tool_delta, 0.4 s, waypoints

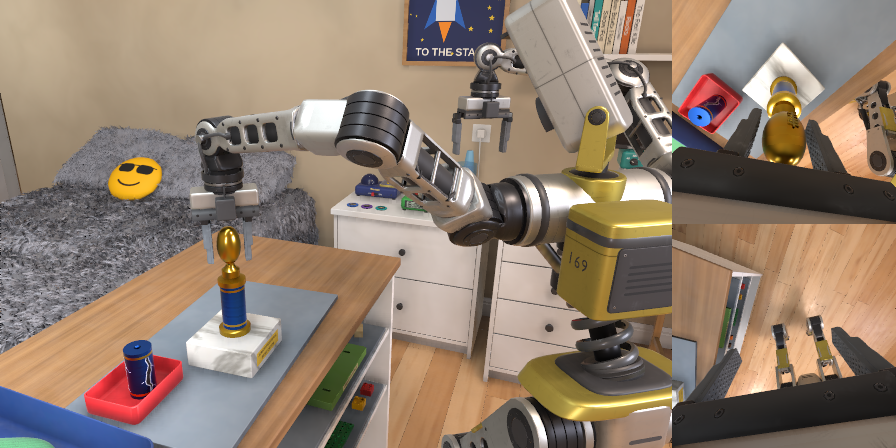R 345 242 1222, 0 100 0, 98 0 21, 110. L -189 354 836, 1 100 0, 97 -1 23, 54. Base. Camera 568, 0 34 94, 100 0 0

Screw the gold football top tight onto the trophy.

R500500500 L500500499501500479500 B500500500
